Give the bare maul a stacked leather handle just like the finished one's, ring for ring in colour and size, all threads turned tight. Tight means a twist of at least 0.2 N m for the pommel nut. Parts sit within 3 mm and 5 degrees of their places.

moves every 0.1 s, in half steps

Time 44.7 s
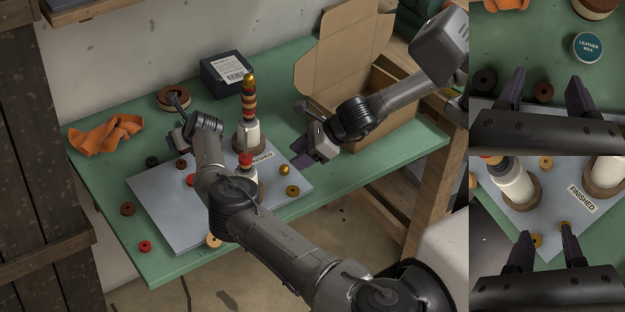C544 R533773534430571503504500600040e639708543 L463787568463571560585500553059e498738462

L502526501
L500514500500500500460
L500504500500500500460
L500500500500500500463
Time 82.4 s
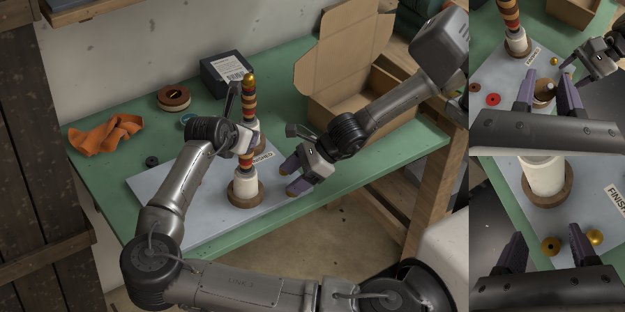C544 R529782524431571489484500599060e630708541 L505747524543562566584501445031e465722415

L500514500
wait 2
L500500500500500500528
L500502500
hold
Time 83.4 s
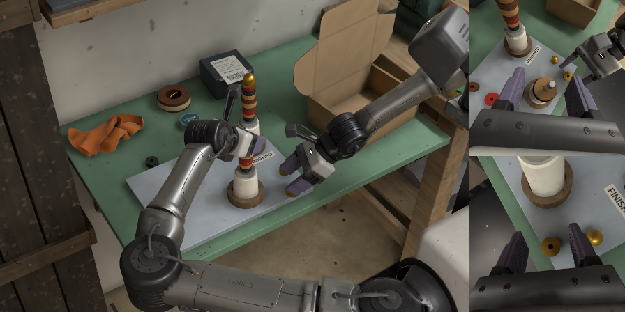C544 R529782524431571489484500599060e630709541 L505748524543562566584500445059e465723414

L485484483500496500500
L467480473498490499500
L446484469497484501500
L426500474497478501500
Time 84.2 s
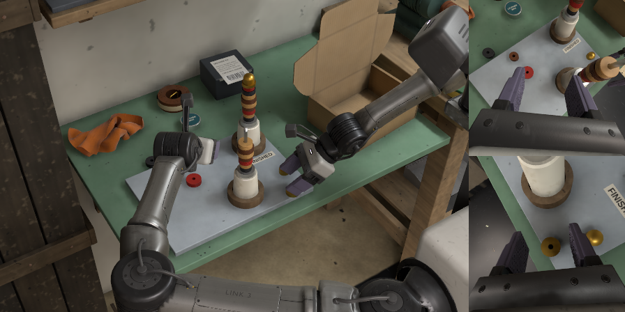C544 R529782524431571489484500599060e630709541 L477752521518565574597500476059e463720404

L427544540496460502500
L434544545497460501500
L436544549497460501500
L438544553496460499500
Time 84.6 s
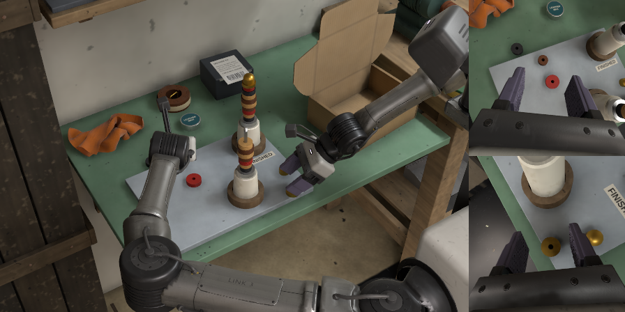C544 R529782524431571489484500599060e630709541 L463761531496567574600500505059e465722413

L441544557496460499500
L443546560496460499500
L445550564494460501500
L446556570496460499500
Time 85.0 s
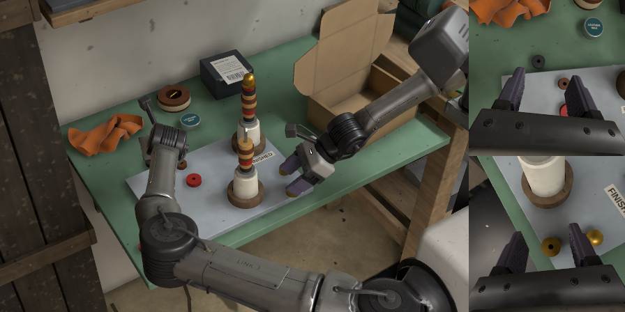C544 R528782524431571489484500599060e630709541 L452769542479569569595500530059e471726429

L448562571497464501500
L458562563497470501500
L471558550498478499500
L483544532500486500500
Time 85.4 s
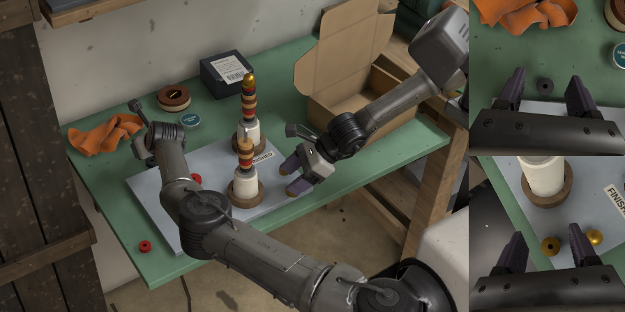C544 R529782524431571489484500599060e630709541 L443782555465571561587500550059e485734450

L492530516
L497516505
hold
hold
hold
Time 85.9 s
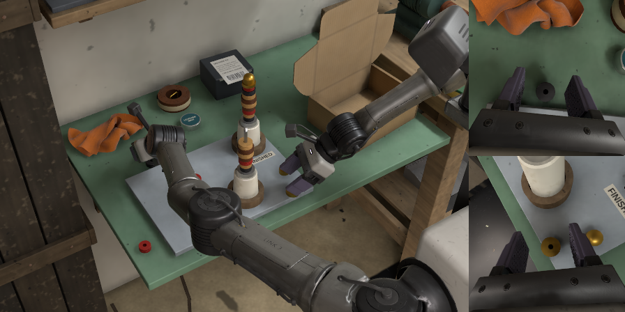C544 R529782524431571489484500599060e630709541 L442786556463570561585500552059e489737454

hold
L503518502498498499460
L505534503498498499460
L506536502500500500460
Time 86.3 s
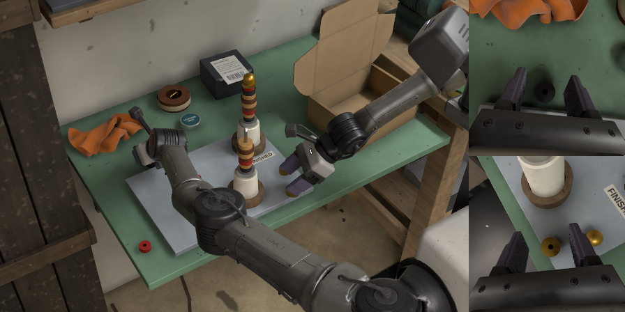C544 R529782524431571489484500599060e630709541 L442790557463571560585500553051e492739456

L503526499502500501460
L498514499500500500460
L500506500500500500462
L502500501
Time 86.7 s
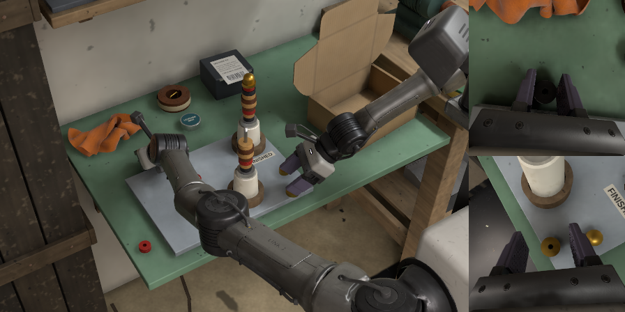C544 R529782524431571489484500599060e630709541 L442793557463571560585500553032e493741457

hold
hold
hold
L502490501500502500500
L506476499500506500500
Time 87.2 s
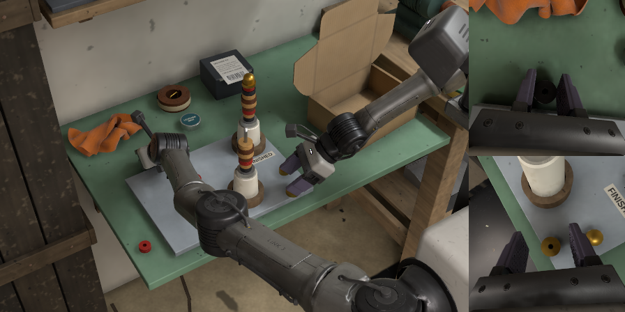C544 R529782524431571489484500599060e630709541 L443792557463571561585500552032e492741456

L516452491500510500500
L528436480500516500500
L542426466500526500500e429444423
L554424455498534499500
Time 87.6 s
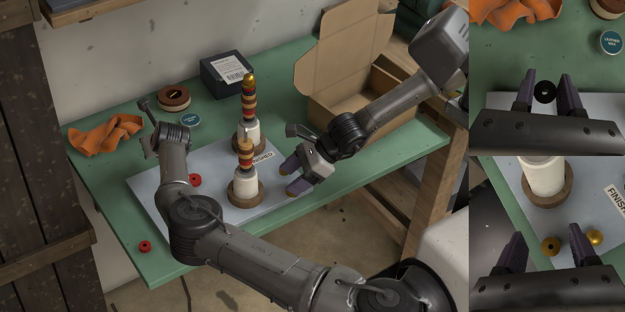C544 R529782524431571489484500599060e630708541 L450778552472570565592501539032e481732445

L557426447498538499500
L554430447501538498500
L552436448501540498500
L549440448498540499500
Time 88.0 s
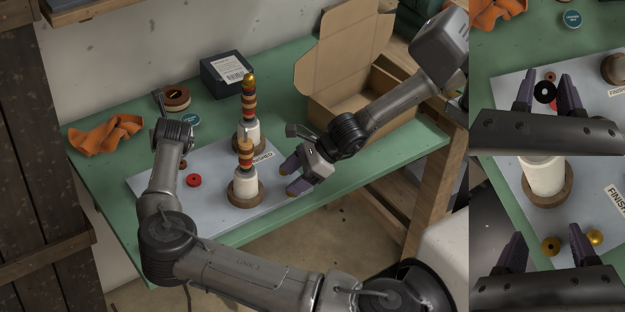C544 R529782524431571489484500599060e630708541 L460765542488570570599500516032e470724428

L548440450498540499500
L549442451500542500500
L552444451500542500500
L554442452500540500500
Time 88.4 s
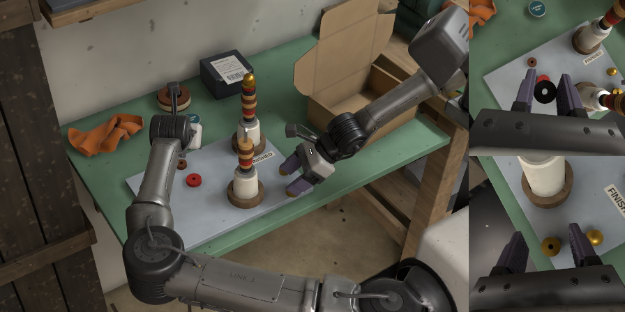C544 R529782524431571489484500599060e630708541 L472752530511571570599501483032e466721417

L562440455499540497500
L571440458499540497500e494480472
L583442466500538500500
L588444472500536500500
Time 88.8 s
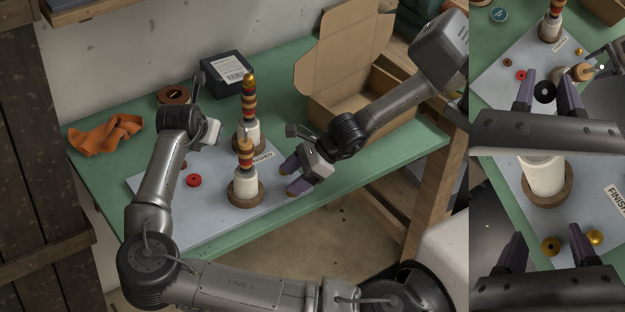C544 R529782524431571489484500599060e630709541 L487740522530571564590501457032e464717411

L585452485500530500500
L573464491498522499500
L553476497498512499500
L533486498500506500500
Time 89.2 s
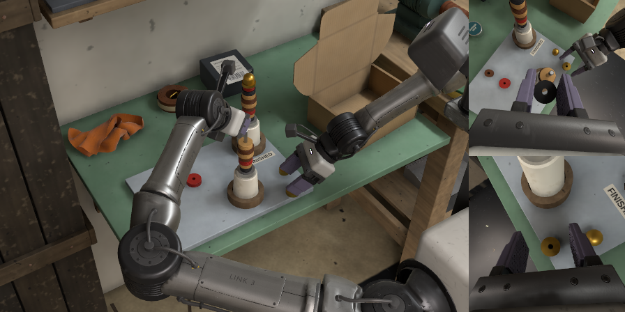C544 R529782524431571489484500599060e630709541 L500733520538571559584500446032e465714414

L516494501
hold
hold
hold
L506500509
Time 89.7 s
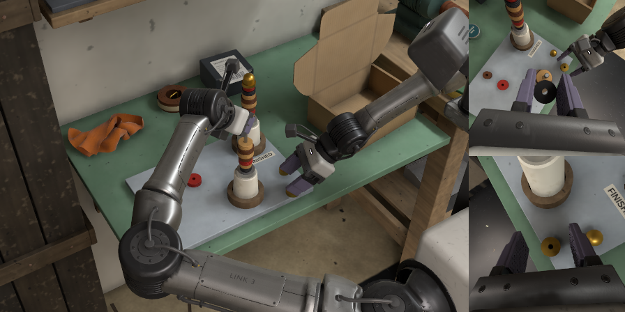C544 R529782524431571489484500599060e630709541 L502732520539571559584500445032e465714414

L512500518
L516502523
L516502523
L512504515
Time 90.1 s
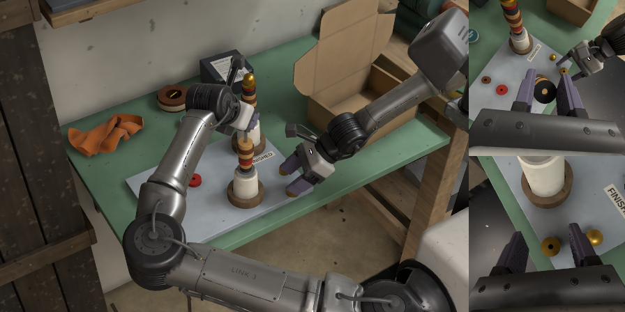C544 R529782524431571489484500599060e630709541 L505732524538571559584500445032e467713419

L507508507
L502514501
L500518500
L500524500
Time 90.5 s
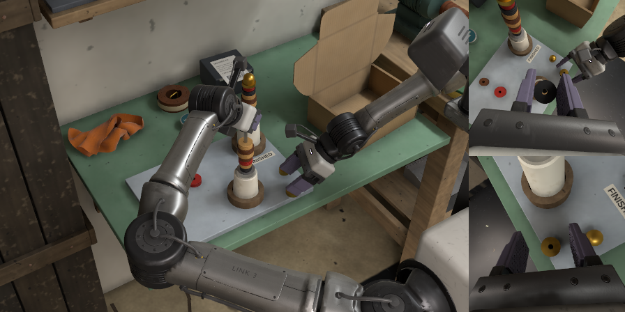C544 R529782524431571489484500599060e630709541 L506735525538571559584500445032e467714420

L500526500
L500518500
hold
hold
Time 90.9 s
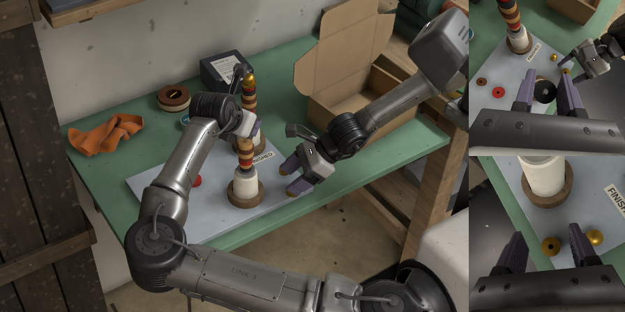C544 R529782524431571489484500599060e630709541 L506739525538571559584500445032e467716419

hold
L500510500
L500522500
L500530500
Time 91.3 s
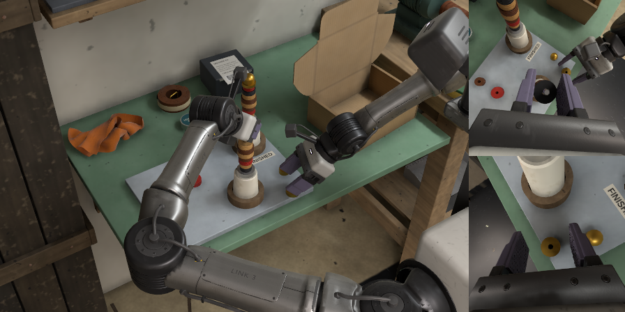C544 R529782524431571489484500599060e630709541 L506742525539571559584500445032e467717419

L500530500e498508496
L500520500e500500500
hold
hold
